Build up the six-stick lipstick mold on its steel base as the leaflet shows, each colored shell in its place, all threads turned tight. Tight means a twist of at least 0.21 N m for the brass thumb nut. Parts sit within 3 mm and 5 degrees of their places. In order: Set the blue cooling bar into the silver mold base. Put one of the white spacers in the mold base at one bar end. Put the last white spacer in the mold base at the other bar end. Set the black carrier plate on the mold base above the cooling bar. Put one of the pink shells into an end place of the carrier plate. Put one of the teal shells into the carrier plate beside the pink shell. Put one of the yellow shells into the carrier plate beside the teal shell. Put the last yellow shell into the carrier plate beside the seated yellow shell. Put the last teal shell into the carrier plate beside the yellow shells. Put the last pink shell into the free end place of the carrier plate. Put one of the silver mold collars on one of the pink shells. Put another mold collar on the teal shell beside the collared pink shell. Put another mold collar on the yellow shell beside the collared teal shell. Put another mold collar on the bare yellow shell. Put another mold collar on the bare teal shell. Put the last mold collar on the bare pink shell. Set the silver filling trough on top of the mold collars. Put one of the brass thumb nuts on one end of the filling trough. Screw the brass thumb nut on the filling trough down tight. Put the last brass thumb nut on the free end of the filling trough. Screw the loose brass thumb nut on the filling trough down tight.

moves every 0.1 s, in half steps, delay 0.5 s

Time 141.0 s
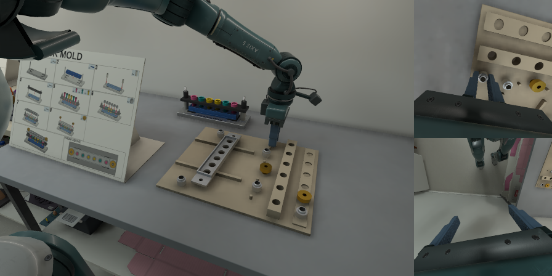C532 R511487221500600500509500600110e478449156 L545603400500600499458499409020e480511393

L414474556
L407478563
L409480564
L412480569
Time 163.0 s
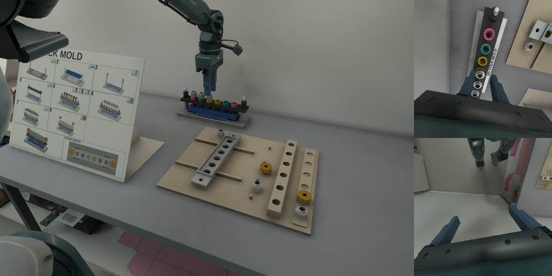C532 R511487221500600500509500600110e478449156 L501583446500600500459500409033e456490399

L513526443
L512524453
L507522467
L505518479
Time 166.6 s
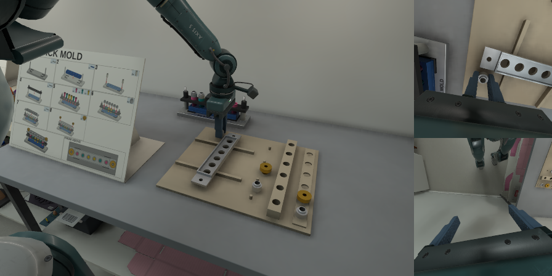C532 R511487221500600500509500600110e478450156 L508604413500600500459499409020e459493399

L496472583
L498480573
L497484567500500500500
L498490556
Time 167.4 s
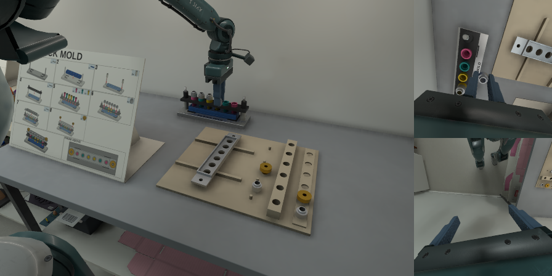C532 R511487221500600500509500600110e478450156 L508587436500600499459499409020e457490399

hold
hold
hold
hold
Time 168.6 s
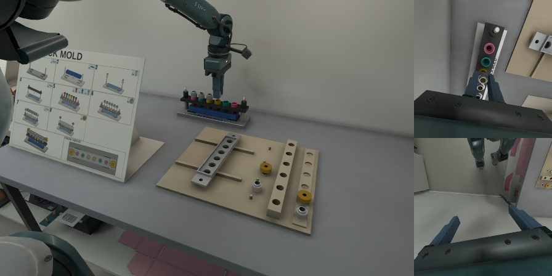C532 R511487221500600500509500600110e478450156 L508587447500600499459499409020e462496399

hold
hold
hold
L500500500500500500513
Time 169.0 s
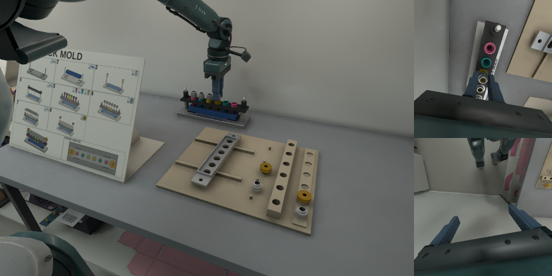C532 R511487221500600500509500600110e478450156 L507590447500600499459499409020e463498399

hold
hold
hold
L500488500
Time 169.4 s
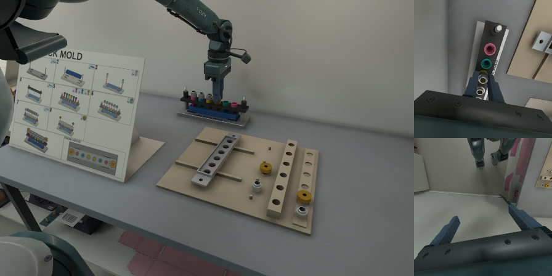C532 R511487221500600500509500600110e478450156 L507590447500600499459499409020e463498399

L500468500
L504460482
L510470450
L518486418
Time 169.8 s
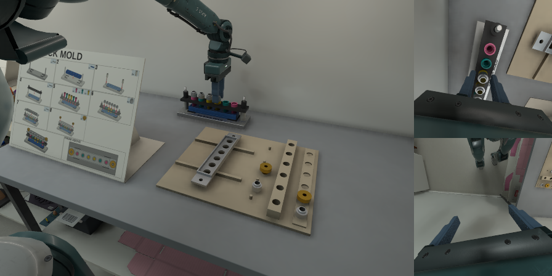C532 R511487221500600500509500600110e478450156 L507590447500600499459499409033e463498399

L520502401e470474500
L524512395
L525514392
L523514393
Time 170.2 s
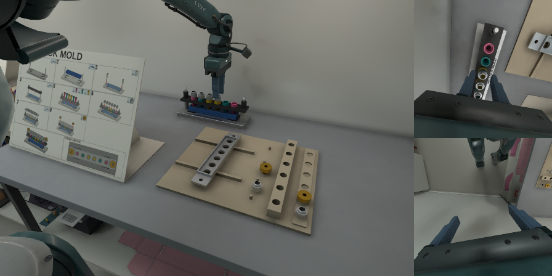C532 R511487221500600500509500600110e478450156 L508585445500600499459499409033e460494399

L524516390
L525516392
L525514392
L523514393
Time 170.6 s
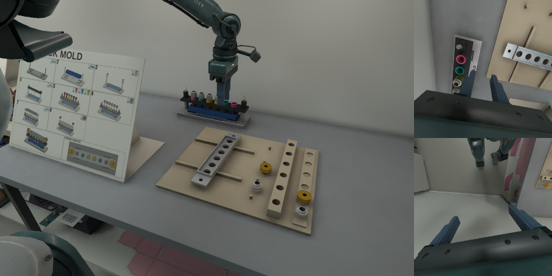C532 R511487221500600500509500600110e478449156 L512585426500600500459500409033e455488399

L522514391
L524514395
L524514395
L523514402
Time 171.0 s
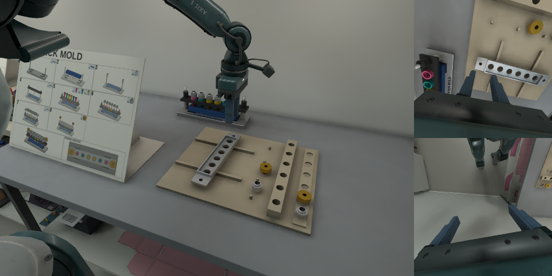C532 R511487221500600500509500600110e478449156 L516588401500600500459499409033e456488399

L519512411
L517510425
L515508438
L510506454
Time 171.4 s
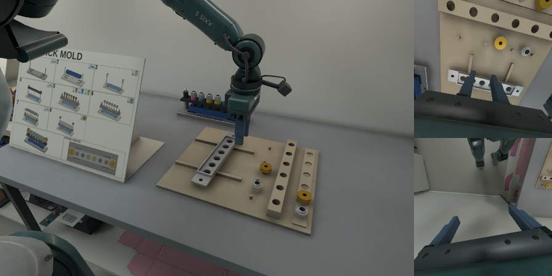C532 R511487221500600500509500600110e478449156 L520590382500600499459499409033e460493399

L507504467
L503502480
L503500492
hold
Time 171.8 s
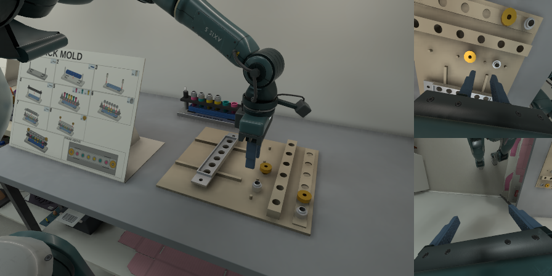C532 R511487221500600500509500600110e478449156 L524593363500600499459499409033e468501398

hold
hold
hold
L500514500
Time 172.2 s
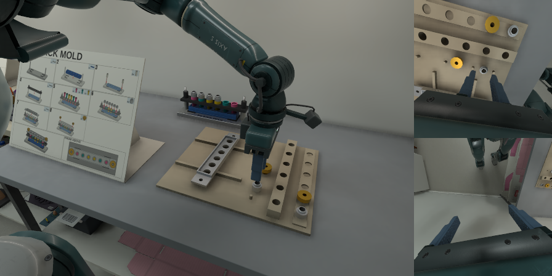C532 R511487221500600500509500600110e478449156 L525594355499600499459499409033e471506397

L500528500
L500538500
L498536501
L500530500
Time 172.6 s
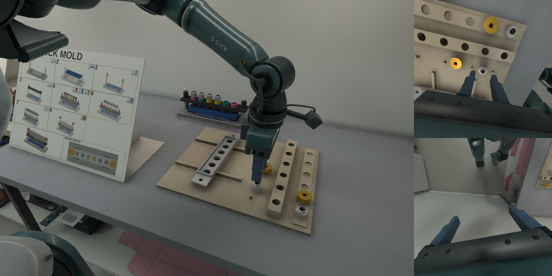C532 R511487221500600500509500600110e478449156 L526594355500600499459499409033e471506397

L500520500
L500512500
hold
hold
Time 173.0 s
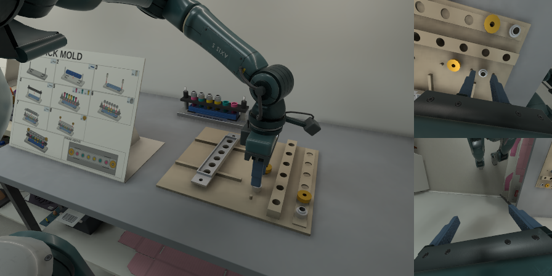C532 R511487221500600500509500600110e478449156 L526598355499600499459499409033e473508396

hold
L500498500500502500476
hold
L500500500500500500500
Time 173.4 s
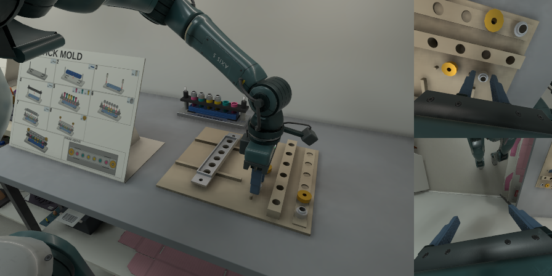C532 R511487221500600500509500600110e478449156 L525603355499600499459499409033e474510395

hold
hold
L500500500
hold
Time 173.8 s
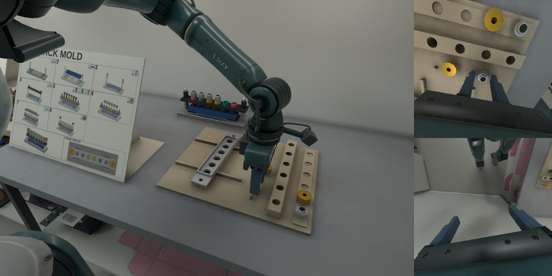C532 R511487221500600500509500600110e478449156 L525603355499600499458499409024e474510396

hold
L500494500
L500482500
L499470514
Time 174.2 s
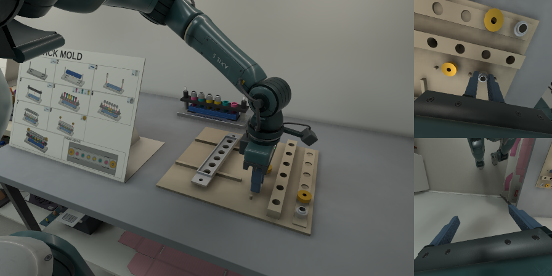C532 R511487221500600500509500600110e478449156 L525603355500600499459499409020e474510396

L496468543
L488470572
L485474592
L484478603
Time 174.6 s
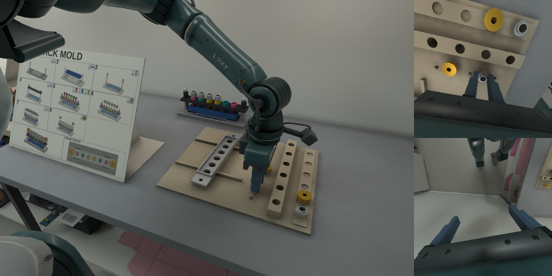C532 R511487221500600500509500600110e478449156 L525602355499600499459499409020e473509396

L483480606
L483482606
L483482606
L483484606e474482502
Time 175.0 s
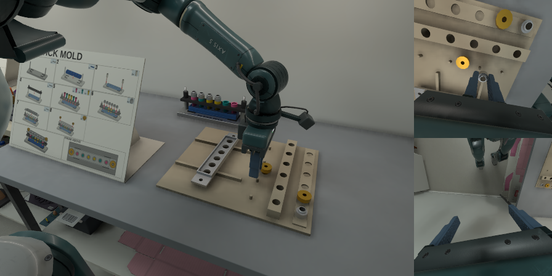C532 R511487221500600500509500600110e478449156 L525596363500600499459499409020e469503398

L484484608
L486484607
L483484606
L483484606
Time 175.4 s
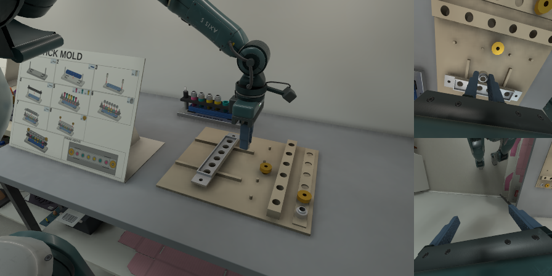C532 R511487221500600500509500600110e478449156 L522592385500600499459499409020e461494399

L484486603
L484488594
L487490586
L489494574
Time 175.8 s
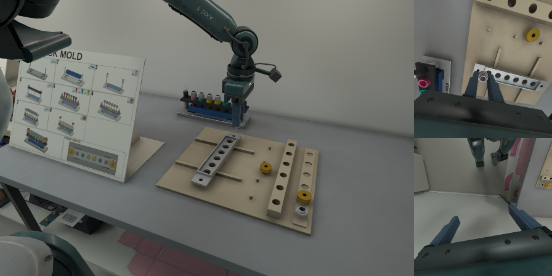C532 R511487221500600500509500600110e478450156 L519589410500600499459499409020e457491399

L492498558
L494500544
L495504530
L498504517
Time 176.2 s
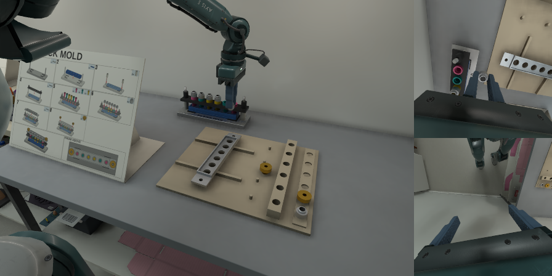C532 R511487221500600500509500600110e478450156 L516586428500600499459499409020e459492399

hold
hold
hold
hold
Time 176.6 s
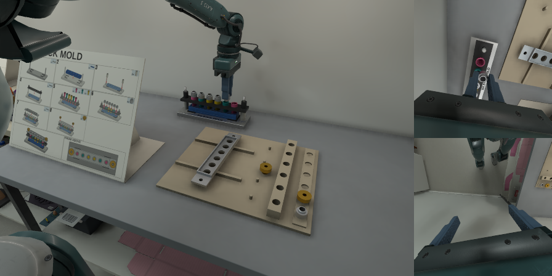C532 R511487221500600500509500600110e478449156 L514585441500600499459499409020e462496399

hold
L501502502
L499504503
L498508501
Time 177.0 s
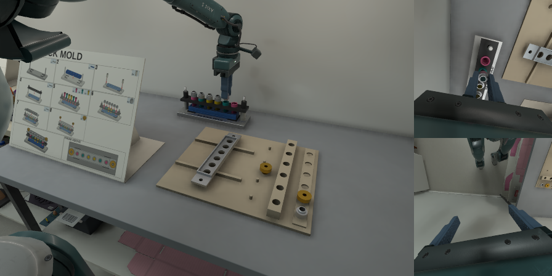C532 R511487221500600500509500600110e478449156 L514586443500600499458499409020e464497399

L500512500
L500512500
L500512500
L500510500
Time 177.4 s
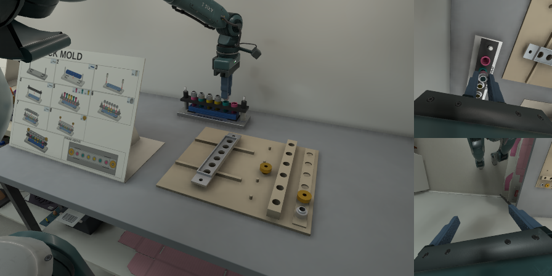C532 R511487221500600500509500600110e478449156 L514586444500600499459499409020e464497399

hold
L500502500
hold
hold
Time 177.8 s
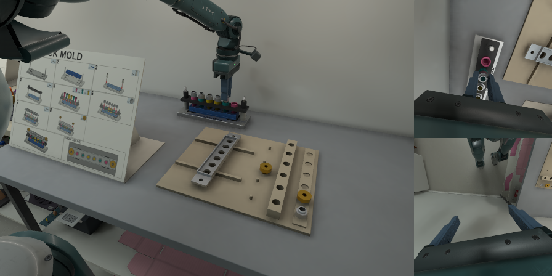C532 R511487221500600500509500600110e478449156 L514588444500600499459499409020e465499399

L500502500500500500513
hold
hold
hold
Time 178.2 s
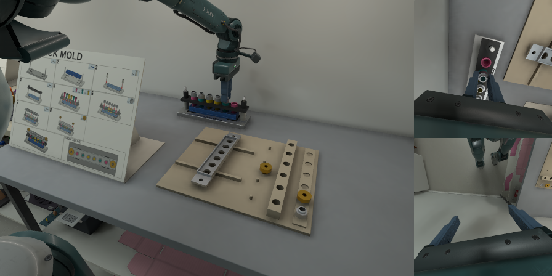C532 R511487221500600500509500600110e478449156 L514589444500600499459499409020e465499399

L500490500
L500476500
L503466485
L512466458
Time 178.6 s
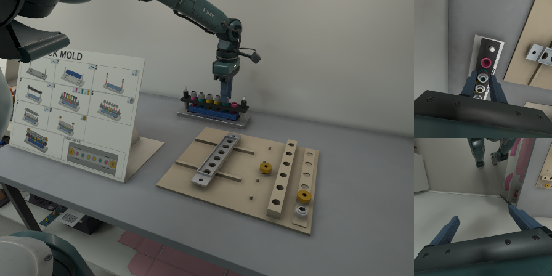C532 R511487221500600500509500600110e478449156 L514590444500600499459499409033e465499399

L522472430
L529484410
L533496399
L532504397
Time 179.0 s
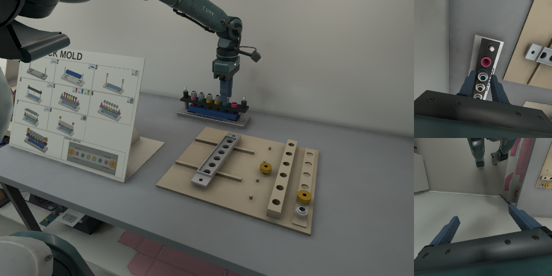C532 R512487221500600500509500600110e478449156 L514587444500600499459499409033e464498399

L533508395
L533510395
L531510396
L531512396
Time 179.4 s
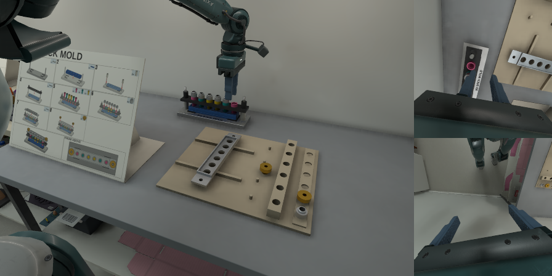C532 R511487221500600500509500600110e478449156 L518582431500600500458500409033e459492399

L531512396
L534514396
L534514396
L532514397
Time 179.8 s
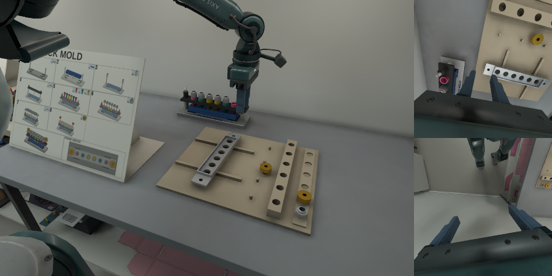C532 R511487221500600500509500600110e478449156 L524583409500600500458500409033e459491399

L532514397
L532514397e551546485
L532514397e555546480
L530514398e559544475
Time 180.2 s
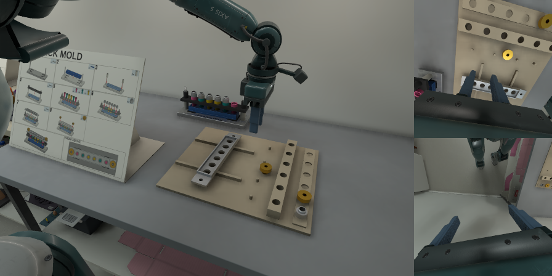C532 R511487221500600500509500600110e478449156 L531586385500600499458499409033e466498399

L528516408
L526514416
L522514430
L519512445
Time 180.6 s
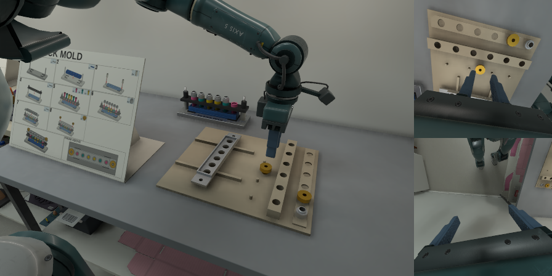C532 R511487221500600500509500600110e478449156 L536588366499600499459499409033e473506397

L513512459
L507510471
L505508484
L502504495
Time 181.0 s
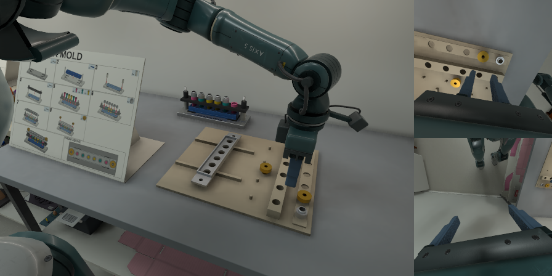C532 R511487221500600500509500600110e478450156 L542591346499600499458499409033e485515391

hold
hold
hold
hold
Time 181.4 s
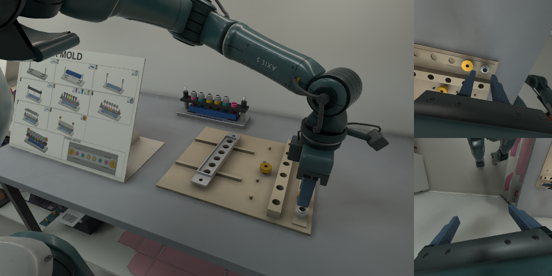C532 R511487221500600500509500600110e478450156 L545593336500600499458499409033e491520386

L500514500
L500530500
L500540500
L498540501
